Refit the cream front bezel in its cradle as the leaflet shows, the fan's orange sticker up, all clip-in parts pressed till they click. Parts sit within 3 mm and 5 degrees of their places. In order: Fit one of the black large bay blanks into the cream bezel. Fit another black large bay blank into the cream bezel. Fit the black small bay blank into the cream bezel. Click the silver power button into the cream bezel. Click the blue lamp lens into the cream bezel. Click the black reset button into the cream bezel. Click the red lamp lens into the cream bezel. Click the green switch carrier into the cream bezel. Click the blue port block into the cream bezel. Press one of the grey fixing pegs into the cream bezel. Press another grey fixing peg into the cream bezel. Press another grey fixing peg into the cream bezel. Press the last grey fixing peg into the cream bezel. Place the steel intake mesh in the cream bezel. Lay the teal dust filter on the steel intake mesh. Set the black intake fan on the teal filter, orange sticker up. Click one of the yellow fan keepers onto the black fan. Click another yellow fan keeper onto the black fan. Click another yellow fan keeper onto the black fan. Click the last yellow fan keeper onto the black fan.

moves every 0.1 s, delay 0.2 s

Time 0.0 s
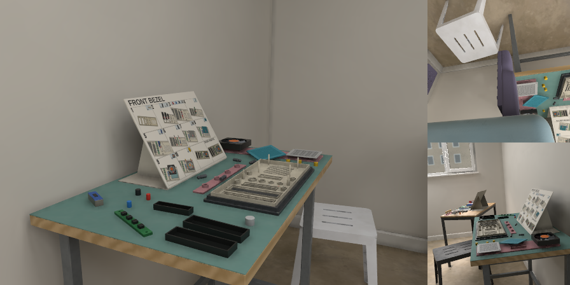C513 R697527550500600501456501410072e731451480

hold
B504500504
B513500514
B525500527
B537499540
B548498551
B556496560
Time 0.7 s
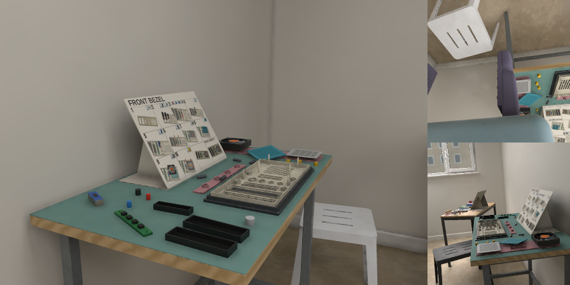C513 R685527550500600501461501408072e726451481

B561493565
B562490566
B561487566
B556485562
B549484555
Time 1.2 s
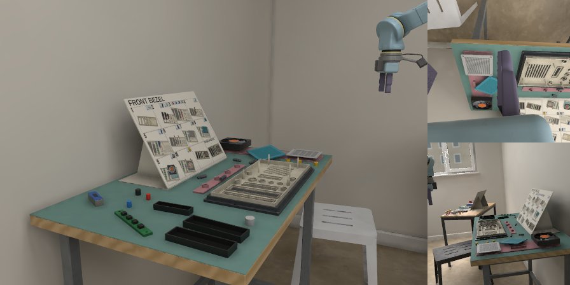C513 R635527547500600501484501401072e692451489

B539485546
B528488534
B514493521
hold
hold
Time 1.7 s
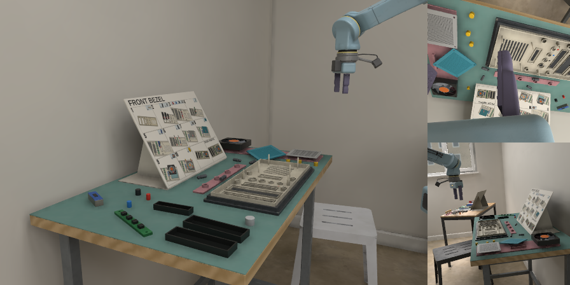C513 R601527542500600501501501400072e665451494

hold
hold
hold
hold
hold
R500503500
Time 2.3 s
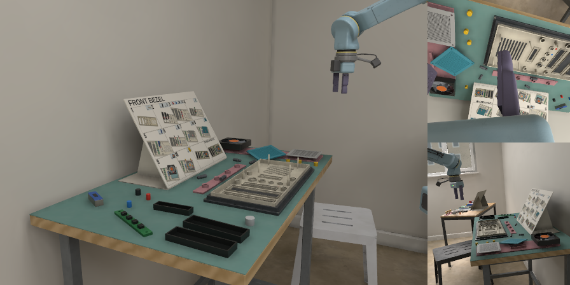C513 R601527541500600501502501400072e664451494

R500509500e500509500
R500517500e500518500
R500524500e500522500
R500525500e499521501
R500522500e500520500
R500520500e500520500
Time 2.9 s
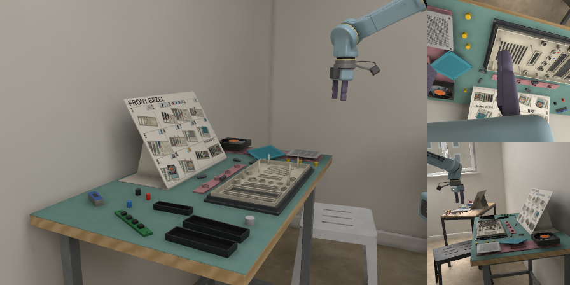C513 R601534541500600501502501400072e664458495

R500518500e501520499
R500512500e502518499
Re501510499
hold
hold
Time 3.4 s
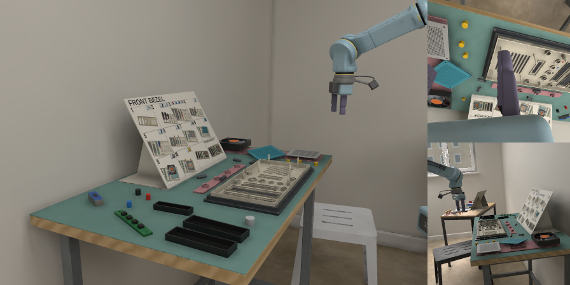C513 R601544541500600501502501400072e664469495

hold
hold
R491504490500501501496
R481508479500503502491
R472511470500504503500
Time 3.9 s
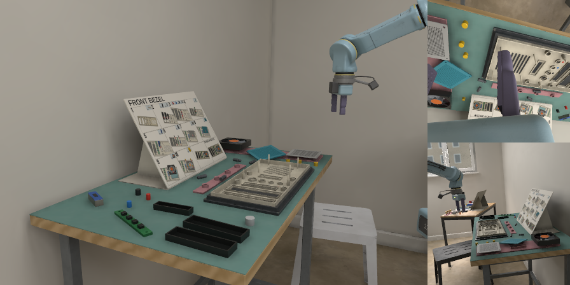C513 R601544541500600501501501400072e664469494

R468512466500505504494
R466513463500505504500
R466513463500505504493
R466513463500506504500
R466513463500506504493
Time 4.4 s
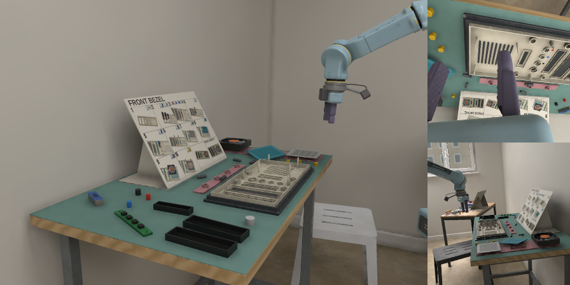C513 R586550525494600501494501400057e659470493

R466513463501505504500
R466513463501505504492
R465513463500505505500
R465513463500505505492
R466513464501505504500
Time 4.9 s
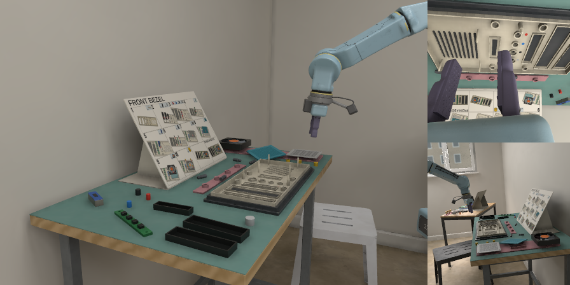C513 R567557505487599503484501401037e647473491

R466513463501505504493
R465513463501506504500
R466513464501506504494
R465513464501505504500
R466513464501505505495
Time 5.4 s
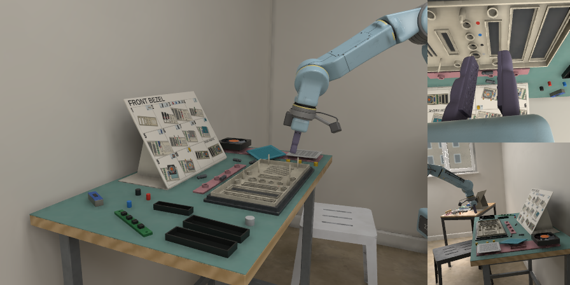C513 R548564485480598506474501404022e632480485

R466513463501505505500
R466512464501505504500
R466512464501505504500
R465513463502505504497
R466512464502505504500
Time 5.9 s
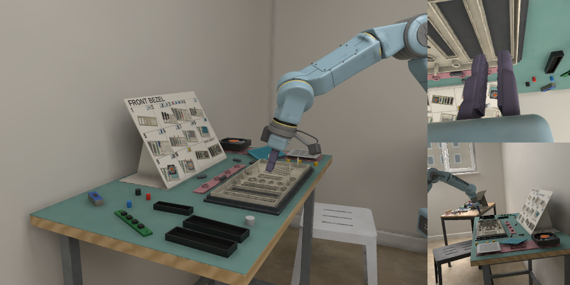C513 R529571465473596510464500407012e617490473

R466512464501506504500
R466511464502506504500
R467511465502505504500
R471510470501504503500
R475508475501503503500
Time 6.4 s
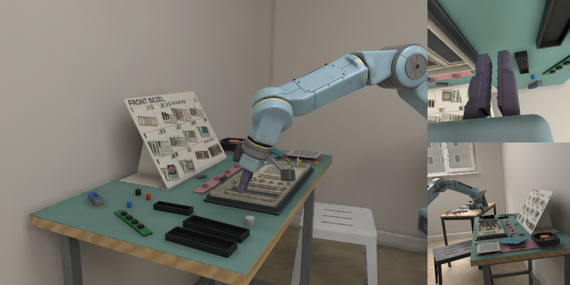C513 R510577445468593517455500411008e602509457

R479509478501503503500
R486513485501502502500
R492515492
R497509498
hold
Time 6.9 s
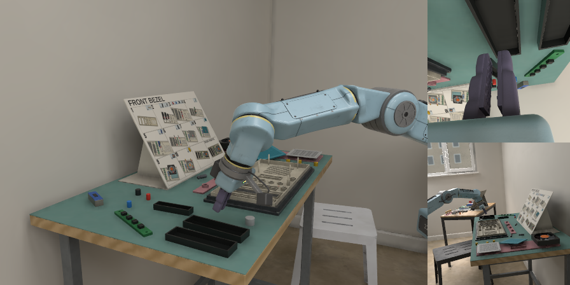C513 R497583432465591521449500414008e593532446

R500500500
hold
hold
R498507500500501500500
R496514499
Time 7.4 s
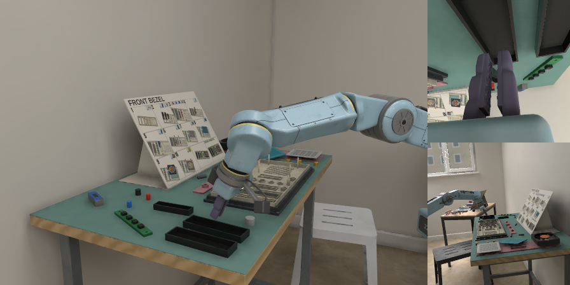C513 R496585431464591521449500414008e592534446

R497516499
R499512499500500501503
R499509498
R499507497500500500511
hold
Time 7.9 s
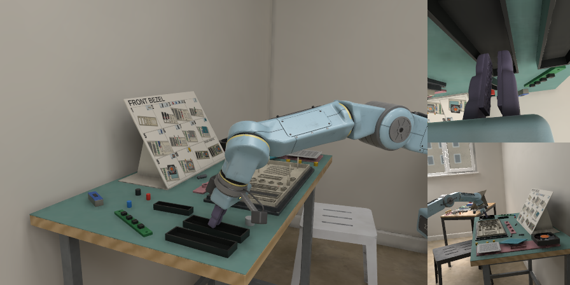C513 R495591431464591521448500414008e591538445

hold
R499501500
R499499500
R500491500
R501483502
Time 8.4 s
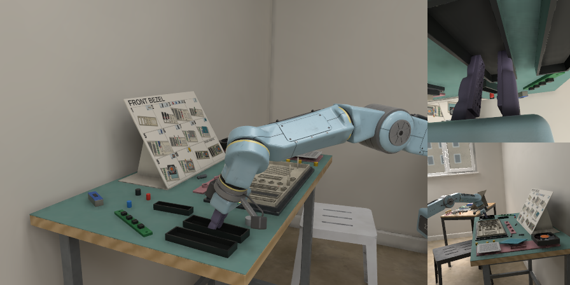C513 R495593430464591521448500414016e591540445

R505480512500499500500
R510483523
R516485532500498500500e514450524
R519490537
R521492541500498500500
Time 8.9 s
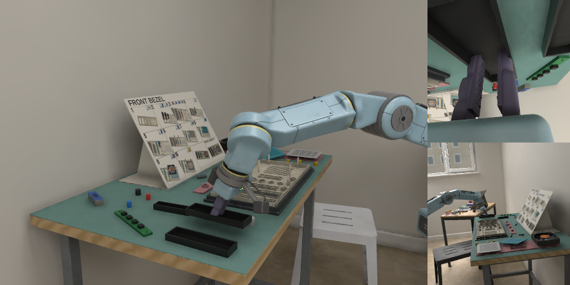C513 R498585437464591521449500414016e595524451

R521493542500498500500
R522494544500498500500
R522496544500498500500
R520500540500498500500
R516506533500498499500
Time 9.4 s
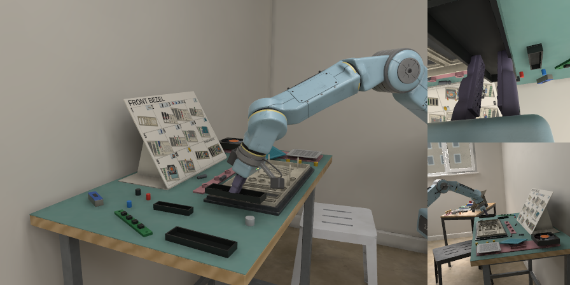C513 R510581460463591520453500412016e605504465

R510513522
R504516510
R501514501500500500500
hold
hold
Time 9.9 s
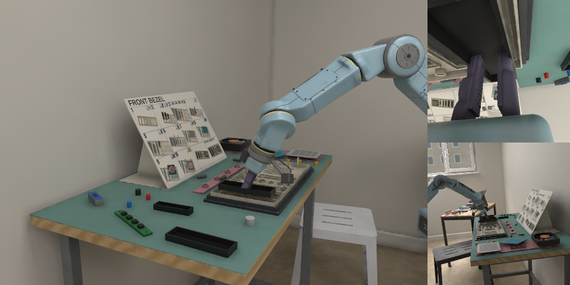C513 R516586472463591519455500411016e606501471

R500500500
R498504501
R497507501501500499500
R498508500
R499508500
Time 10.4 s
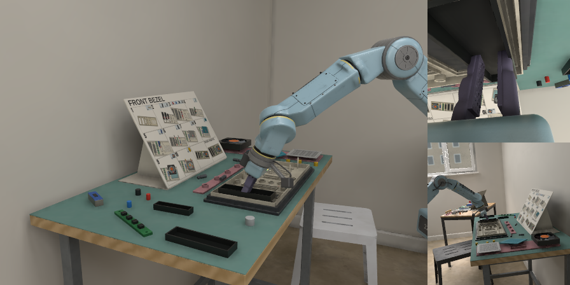C513 R516588472463591519455500411016e606502471

R500510501
R500512501
R500513500
hold
hold
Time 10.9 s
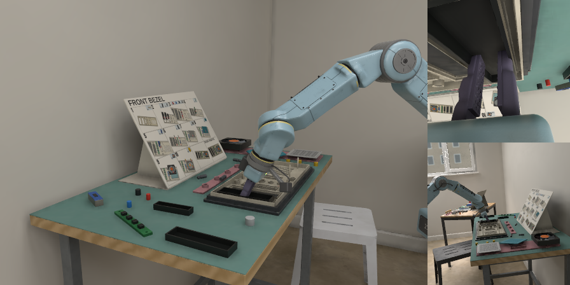C513 R515590472463591519455501411015e604504470

R500504500
R500498500
R500497500
hold
hold
R500498500
